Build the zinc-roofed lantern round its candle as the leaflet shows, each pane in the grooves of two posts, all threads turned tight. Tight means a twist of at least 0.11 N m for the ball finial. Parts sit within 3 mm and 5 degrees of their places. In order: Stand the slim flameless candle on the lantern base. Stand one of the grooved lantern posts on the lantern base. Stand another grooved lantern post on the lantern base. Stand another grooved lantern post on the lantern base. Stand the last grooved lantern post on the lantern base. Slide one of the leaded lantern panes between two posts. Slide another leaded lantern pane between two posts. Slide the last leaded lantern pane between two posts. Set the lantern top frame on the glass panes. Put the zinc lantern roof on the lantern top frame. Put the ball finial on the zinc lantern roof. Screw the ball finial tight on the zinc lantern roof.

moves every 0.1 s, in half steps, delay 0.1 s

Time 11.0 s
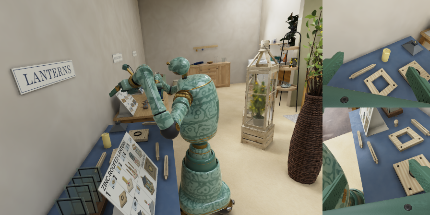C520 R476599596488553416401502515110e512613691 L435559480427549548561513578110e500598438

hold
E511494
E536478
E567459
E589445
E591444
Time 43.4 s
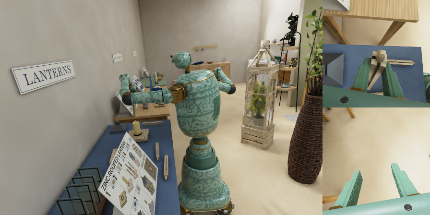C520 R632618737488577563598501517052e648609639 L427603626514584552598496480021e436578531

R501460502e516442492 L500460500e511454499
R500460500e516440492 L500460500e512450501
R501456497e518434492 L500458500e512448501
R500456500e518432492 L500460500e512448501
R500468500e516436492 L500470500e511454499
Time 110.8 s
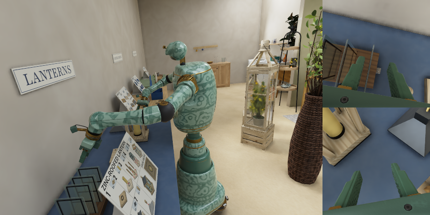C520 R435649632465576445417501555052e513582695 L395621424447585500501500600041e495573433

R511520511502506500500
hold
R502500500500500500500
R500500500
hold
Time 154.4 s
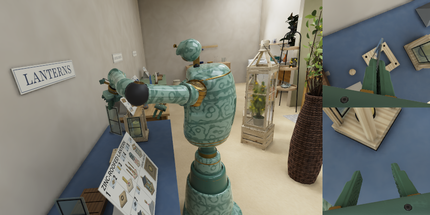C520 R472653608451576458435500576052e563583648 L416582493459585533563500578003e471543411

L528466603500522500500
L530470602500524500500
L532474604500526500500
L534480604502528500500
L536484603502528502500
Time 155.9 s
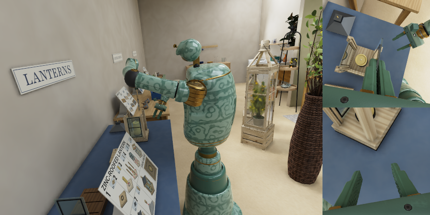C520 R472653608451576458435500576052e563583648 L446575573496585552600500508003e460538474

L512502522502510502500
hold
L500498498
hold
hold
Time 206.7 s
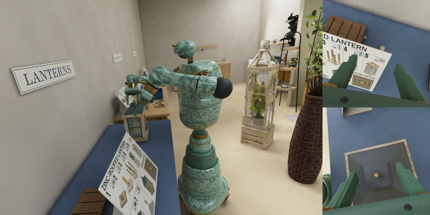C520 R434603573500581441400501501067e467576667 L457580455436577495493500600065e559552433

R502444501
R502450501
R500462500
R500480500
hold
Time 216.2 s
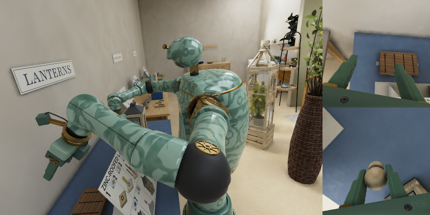C520 R421627502500600499414500551032e472568551 L416580352437577511517500599065e509552306

R517422580500518498500
R517424580500518498500
R519426582502518498500
R519426584502518500500
R520432588500520500500
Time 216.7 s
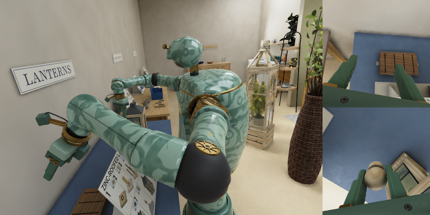C520 R425607523500600499423501564032e484558563 L416580352437577511517500599065e509552307

R520440592500520498500
R519450598500520498500
R521460602502522500500
R523470606502524500500
R523480608500524498500
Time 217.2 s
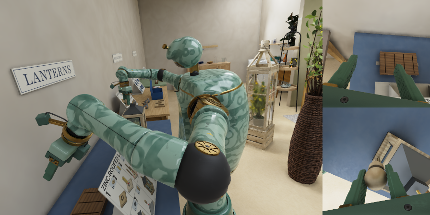C520 R430594548500600499436500577032e496553571 L416580352437577511517500599065e509552307

R521488604500522498500
R519496598502520500500
R517500578502516500500
R513502555502512500500
R505500529
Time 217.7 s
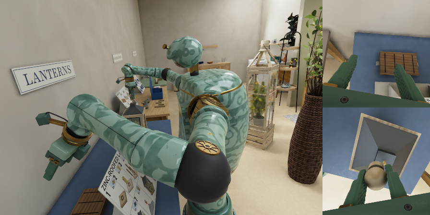C520 R435592571500600499450501587032e505553575 L416580353437577511517500599065e509552307

hold
hold
hold
R496504502
R490510503
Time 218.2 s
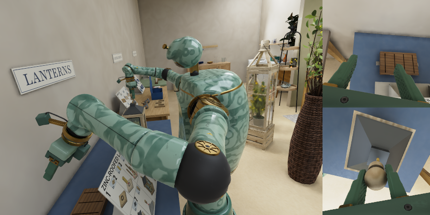C520 R435592574500600500451500587032e506553575 L416580352437577511517500599065e509552307

R490514503
R494512501
R500508500
hold
hold
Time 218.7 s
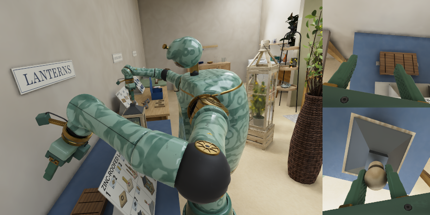C520 R434595574500600500451500587032e505554575 L416580352437577511517500599065e509552307

R500498500
hold
R500504500
R502508500
R502510500
R502510500
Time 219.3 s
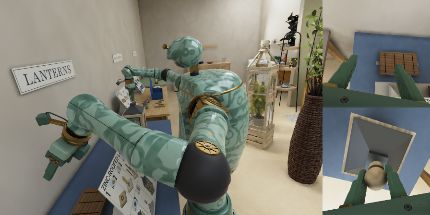C520 R434596574500600500451500587032e505554575 L416580352437577511517500599065e509552307

R500512500
R500512500
R500510500
R502508500
R500498500500500500500
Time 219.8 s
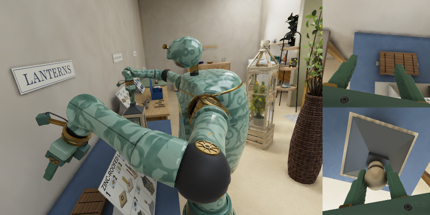C520 R434599574500600499451501587032e505555575 L416580352437577511517500599065e509552307

hold
R500500500
hold
hold
hold
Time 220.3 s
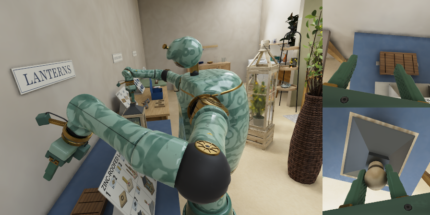C520 R434599574500600499451501587032e505555575 L416580352437577511517500599065e509552307

R502498500500544500500
R502498500500588500500
R500498500500608500500
R500498498500610500500
R500498498498610500500
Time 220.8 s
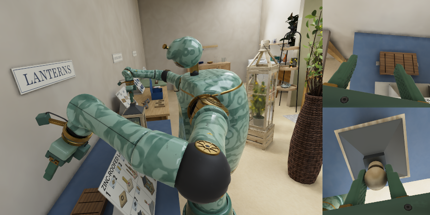C520 R434599574500600500509500600032e505556575 L416580352437577511517500599065e509552307

R500500498498608500500
R502500498498608500500
R500500498498608500500
R500500500498610500500
R500500500498610500500
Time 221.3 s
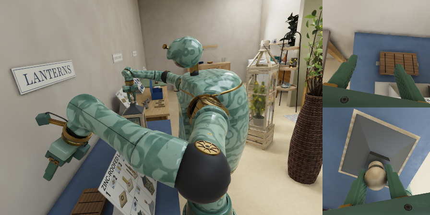C520 R433599574501600500588499547032e504558575 L416580352437577511517500599065e509552307

R500500500498610502500
R500500500498610502500
R500500500498608500500
R500500502498608500500
R500500500500610500500
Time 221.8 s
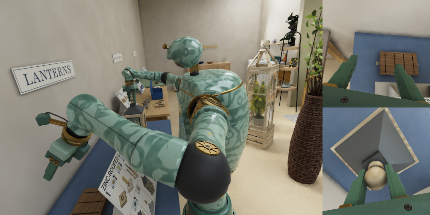C520 R433599574500600499588499452032e504560575 L416580352437577511517500599065e509552307

R502500500500610500500
R502500500498610500500e498502500
R502500502498610500500
R502500500498608500500
R502500500498602500500
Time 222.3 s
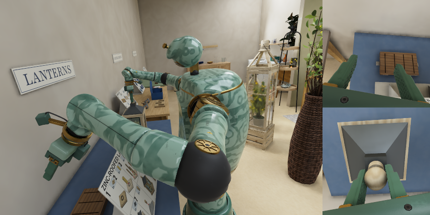C520 R433599574500600500507500400032e503561575 L416580352437577511517500599065e510552307

R502500500498566500500
hold
hold
hold
R500500500500502500510
hold
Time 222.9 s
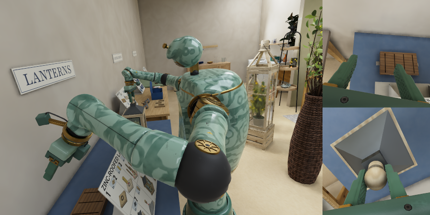C520 R433599574500600500469500405032e503562575 L416580352437577511517500599065e510552307

hold
R502498500
R502498500500474500500
R502498500500432500500
R500498500500402500500
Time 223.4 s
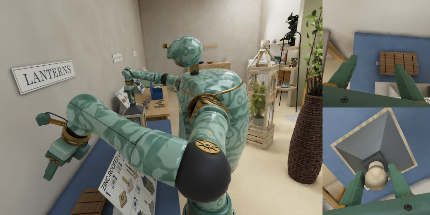C520 R433599574500600500474500403042e503562575 L416580352437577511517500599065e510552307

R500498500500390500500
R500500500502388500500
R502500500502388500500
R502498500502390498500
R502498500500390498500
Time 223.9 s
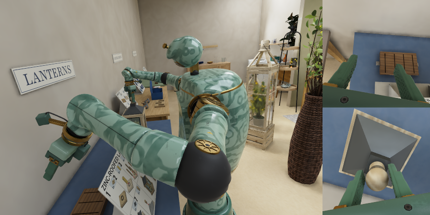C520 R433599574500600500564500423042e504560575 L416580352437577511517500599065e510552307

R500500498500388500500
R500500500502388500500
R502498500502390500500
R502498500502390500500
R500500500502390500500
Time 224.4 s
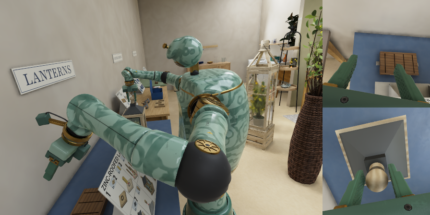C520 R433599574501600500599499513042e504559575 L416580352437577511517500599065e510552307

R500498500500388500500
R500498500500388498500
R502498500502390500500
R502500500502390500500
R502500500500390500500
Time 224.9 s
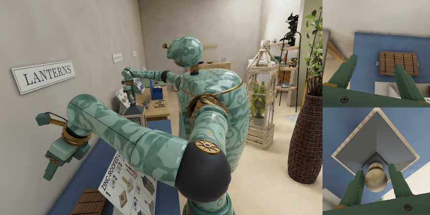C520 R433599574500600501542499591042e504557575 L416580352437577511517500599065e510552307

R500500500500388498500
R500498500502388500500
R500498500502388500500
R502498500500390500500
R502500500500390500500
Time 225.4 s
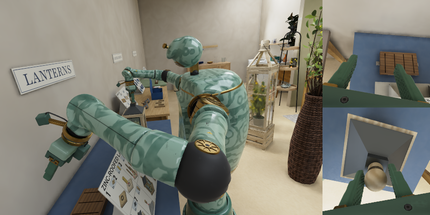C520 R433599574499600501445499584042e505556575 L416580352437577511517500599065e510552307

R500500500502390500500
R500498500502390498500e500488500 Le500500502
R502498500502390498500
R502498500500412500500
R502500500500456500500
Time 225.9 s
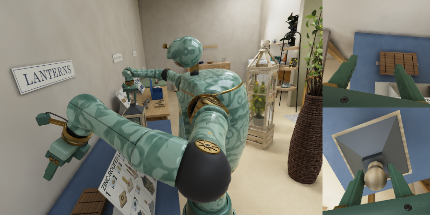C520 R433599574499600500400499499042e505554575 L416580352437577511517500599065e510552307

R500500500500488500500
hold
R500500498500500500460
R502498498500500500460
R502498500500502500466
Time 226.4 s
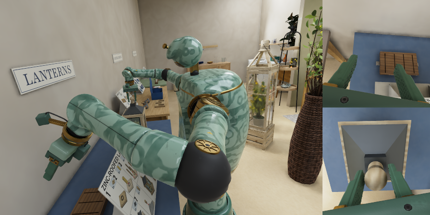C520 R433599574499600500402499479034e506554575 L416580352437577511517500599065e510552307

hold
R500498500500524500500
R500498500498568500500
R502498500498602500500
R502500500500612500500
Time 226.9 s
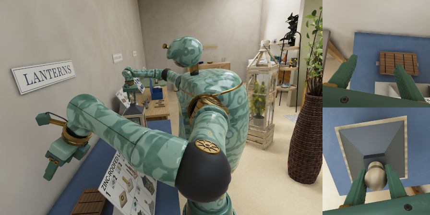C520 R433599574499600500400499501032e505554575 L416580352437577511517500599065e510552307

R502500500500612500500
R502498498498614502500
R500498500498614502500
R500500500498614500500
R502500500498614500500
